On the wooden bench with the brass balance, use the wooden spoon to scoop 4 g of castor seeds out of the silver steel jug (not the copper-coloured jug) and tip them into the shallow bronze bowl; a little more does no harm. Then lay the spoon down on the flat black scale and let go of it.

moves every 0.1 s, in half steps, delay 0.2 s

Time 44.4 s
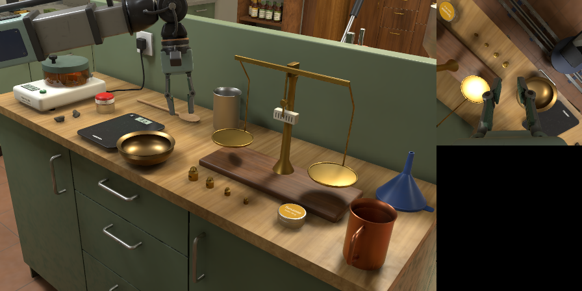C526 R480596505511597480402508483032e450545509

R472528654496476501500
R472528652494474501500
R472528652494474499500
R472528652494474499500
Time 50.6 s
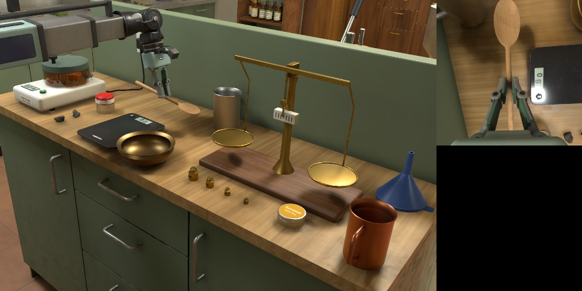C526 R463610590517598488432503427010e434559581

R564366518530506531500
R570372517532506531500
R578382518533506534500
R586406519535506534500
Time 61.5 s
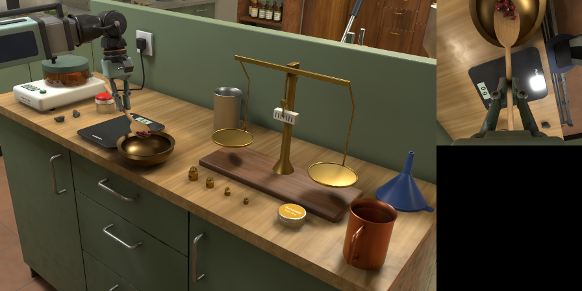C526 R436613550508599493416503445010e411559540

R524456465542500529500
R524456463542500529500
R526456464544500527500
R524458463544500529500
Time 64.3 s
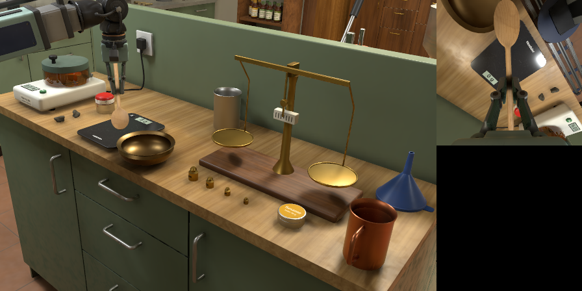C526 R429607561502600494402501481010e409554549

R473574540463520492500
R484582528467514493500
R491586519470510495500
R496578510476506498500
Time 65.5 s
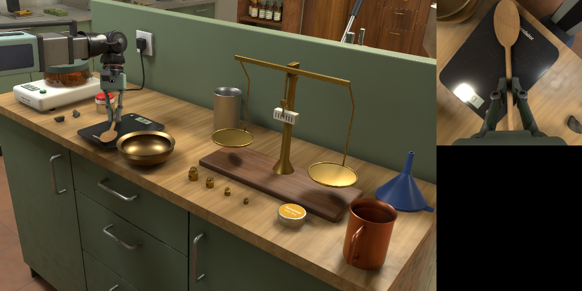C526 R425632568504593462400503494010e406578571

hold
R500500500500500500530
hold
hold
hold
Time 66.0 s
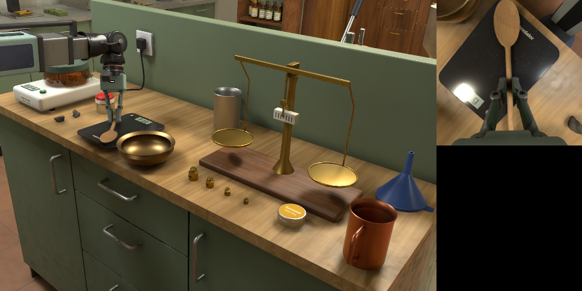C526 R425632568504593462400503494011e406578571

hold
hold
hold
hold
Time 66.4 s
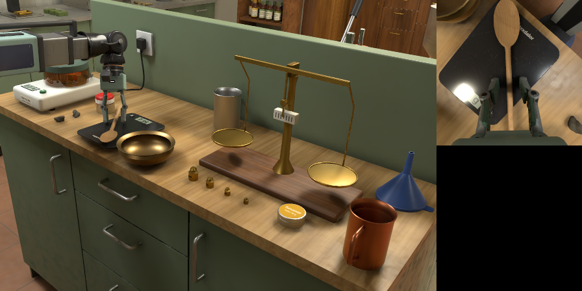C526 R425632568504593462400503494040e406578571

R500488500
R500468500
R500444502
R499420504
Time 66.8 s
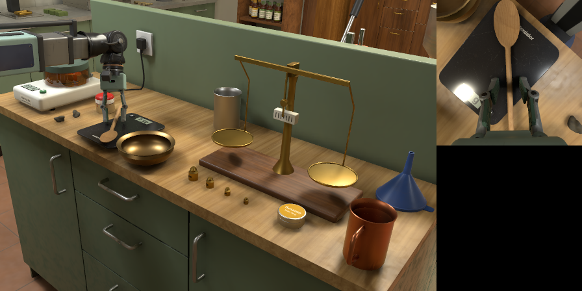C526 R425631568504593462400503494040e406577571

R499402508
R500390510
R500394512
R500408510
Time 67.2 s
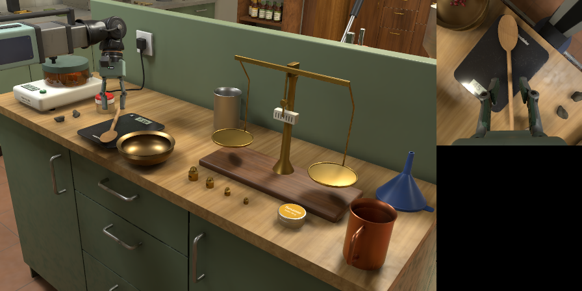C526 R425617569505593463400503494040e406566572

R499432508
R499460504498500500500
hold
hold
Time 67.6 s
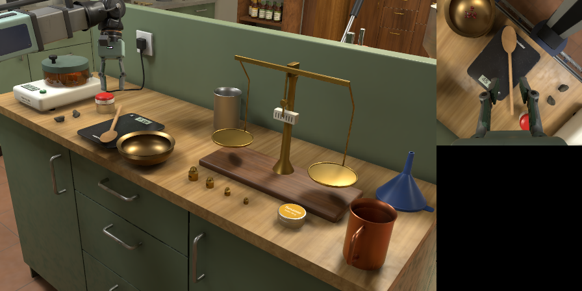C526 R425605571505593463400503494040e406556573

hold
hold
R523502495502494502484
R548504489506484503500
R584508479509474505500
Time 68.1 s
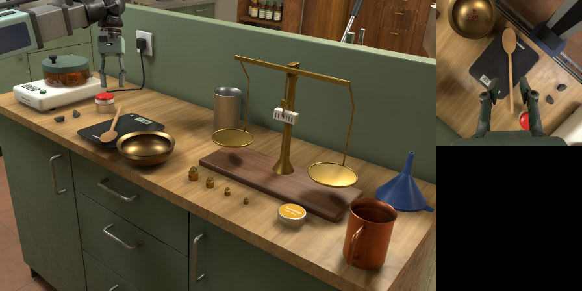C526 R425604570505592462400503494040e406555573

R610512471513464508500
R631512466515458510500
R641514463515454510500
R648514462515452510500
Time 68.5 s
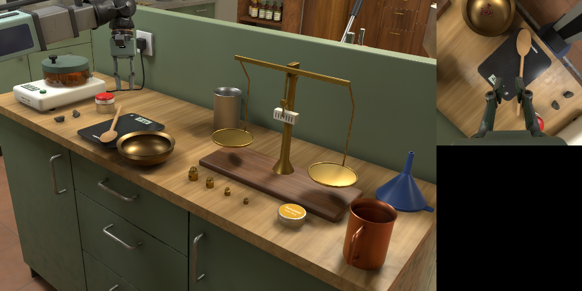C526 R439606567506595468402499478024e418555568

R648514460515452510500
R648514460515452510500
R648514460515452510500
R648514460515452510500
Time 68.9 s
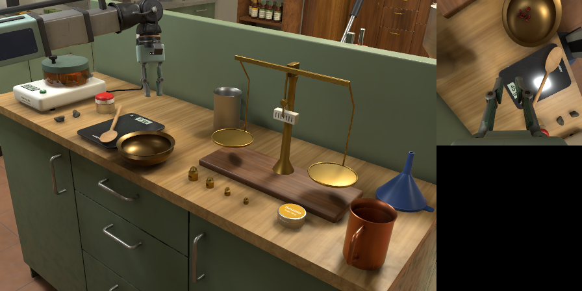C526 R462608561507597478411496455024e437556560

R648514460517452509500
R648514460517452509500
R648514460517452511500
R645520464515454510500
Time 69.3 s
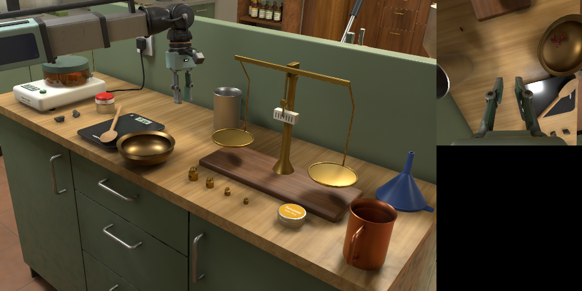C526 R487611555506599489427496431024e459556551

R638528469513456510500
R623542479511464508500
R607556488509472505500
R593570500508480503500
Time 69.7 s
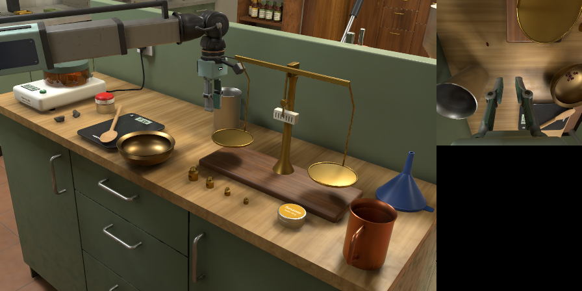C526 R507615550502600497444498417024e481559544

R580578506506484503500
R568572508504488501500
R553562508502492500500
R536540506502494500500
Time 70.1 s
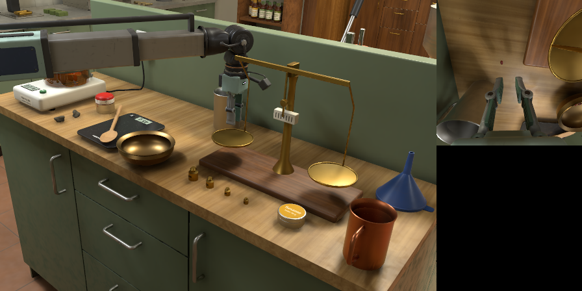C526 R520626551500600500452500412024e495568543

hold
hold
hold
hold
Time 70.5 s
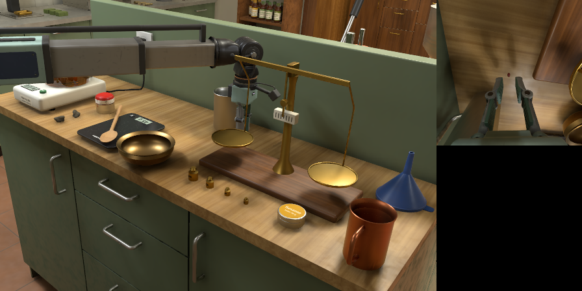C526 R523630551500600500454500411024e500573543

R502514498500504500500
R503526496500506500500
R503534496500506500500
R502534498500506500500
R500530498
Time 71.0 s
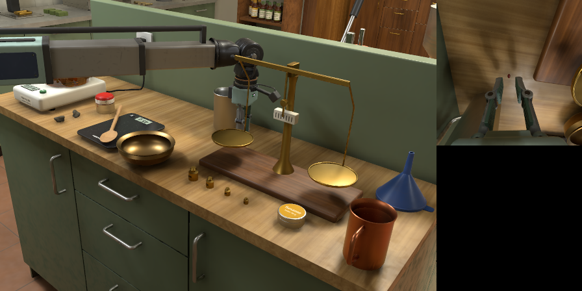C526 R523632551500600500452500412024e500575543

R500526500
R500518500
R500510500
hold
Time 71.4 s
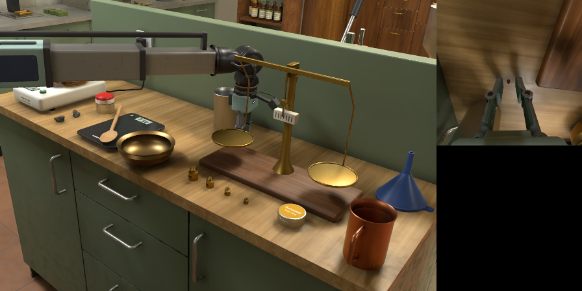C526 R523637551500600500450500413024e500579543

hold
hold
R500502500500500500482
hold
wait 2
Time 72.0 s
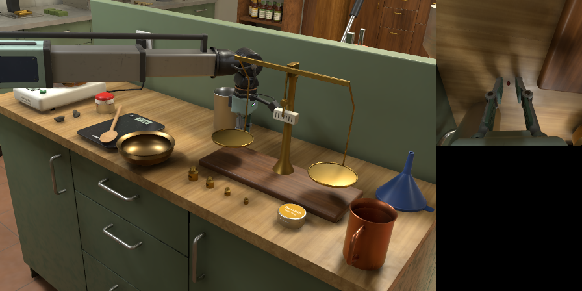C526 R523637551500600500450500413021e500579543

hold
hold
hold
hold
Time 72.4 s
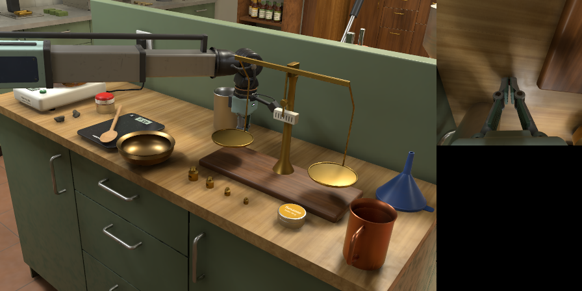C526 R523638551500600500450500413003e500579543

hold
hold
hold
hold
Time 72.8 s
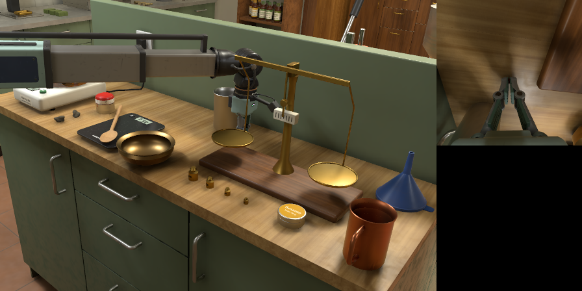C526 R523638551500600500450500413003e500579543

R500494500
R500482500
R500466500
R500450500
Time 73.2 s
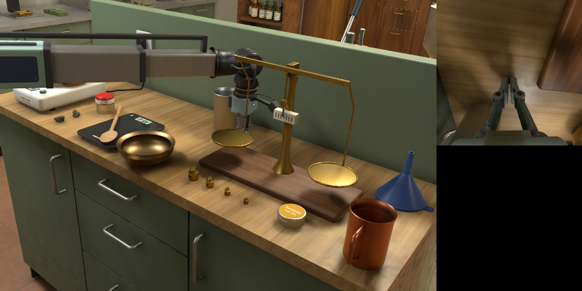C526 R523637551500600500450500413003e500579543

R500446500
R500448500
R500460500
R500474500
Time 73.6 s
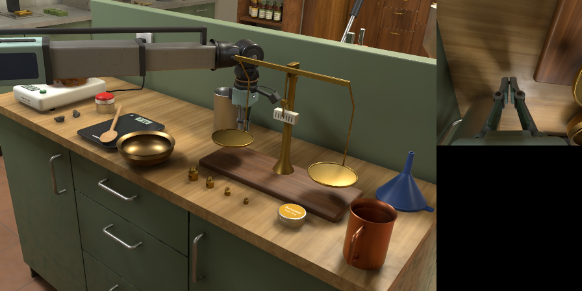C526 R523629551500600500450500413003e500572543

hold
hold
hold
hold
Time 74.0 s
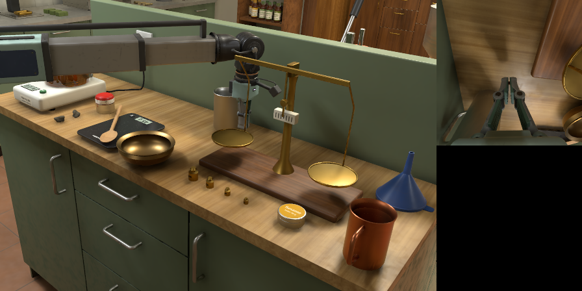C526 R523626551500600500450500413003e500570543

hold
hold
hold
hold
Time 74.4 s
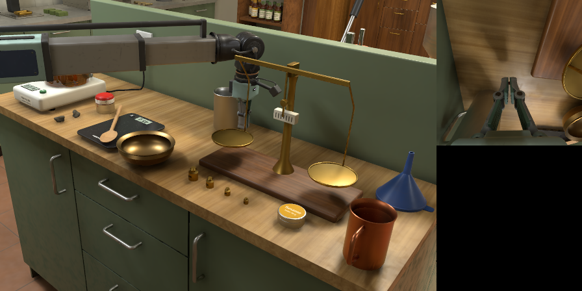C526 R523626551500600500450500413003e500569543

hold
hold
hold
hold
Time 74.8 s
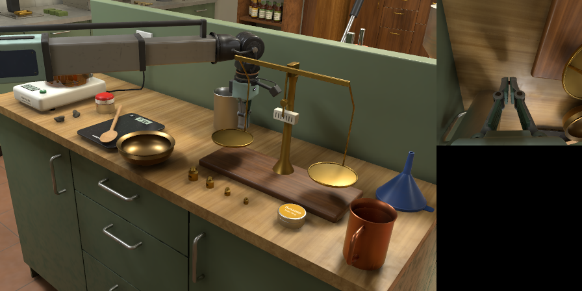C526 R523626551500600500450500413003e500569543

hold
hold
R497478504
R496452510500502500500
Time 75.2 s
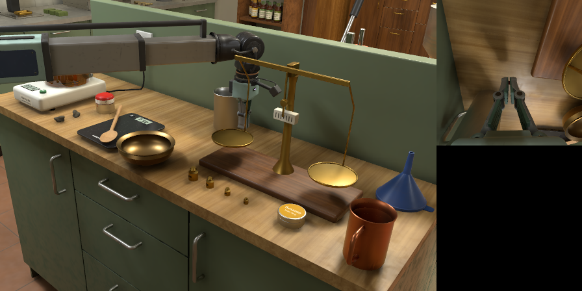C526 R523626551500600500450500413003e500570543

R493418517500504500500
R488394522
R482388536500506500500
R474392553500506500500
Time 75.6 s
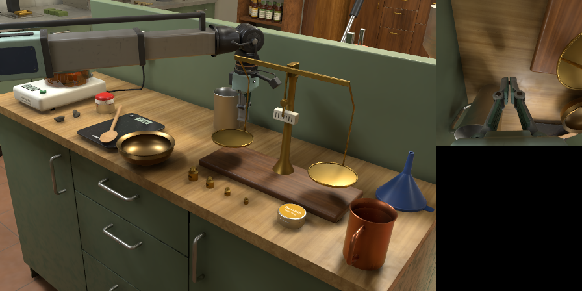C526 R523617553500600500449500414003e499561545

R464416573500508500500
R457442593500508500500
R454468600500508500500
R454490600500508500500
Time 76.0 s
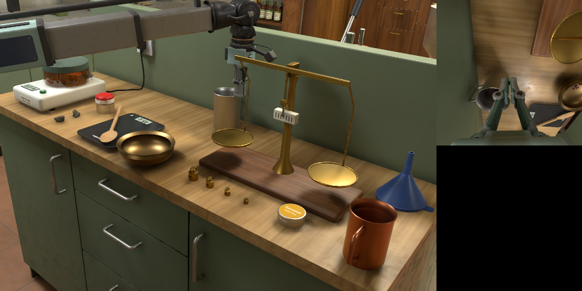C526 R518603562500600500446500416003e495549553

R464524577
R476554549
R488574524
R494574511
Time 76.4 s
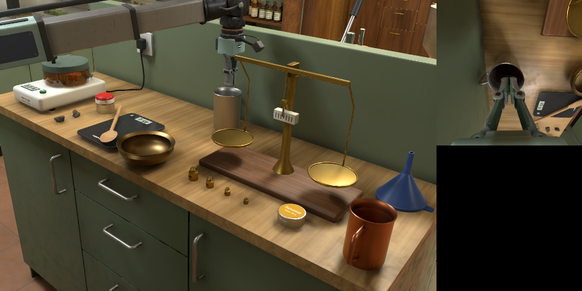C526 R512604575500600500443500418003e490550564

R497568506
R498558502
R500542500
R500524500
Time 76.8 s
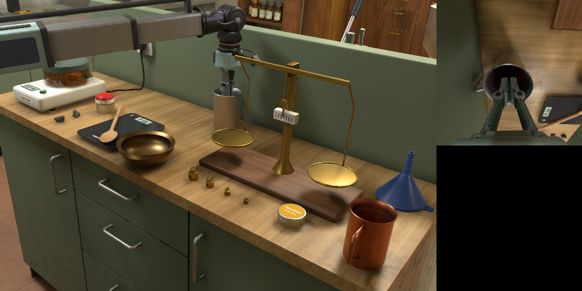C526 R511614577500600500443500418003e489559565

hold
hold
hold
hold
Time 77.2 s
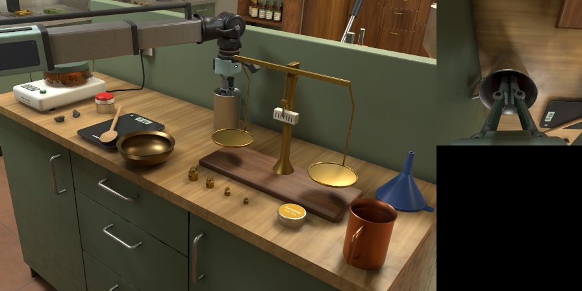C526 R511617577500600500443500418003e489562565

hold
hold
hold
hold
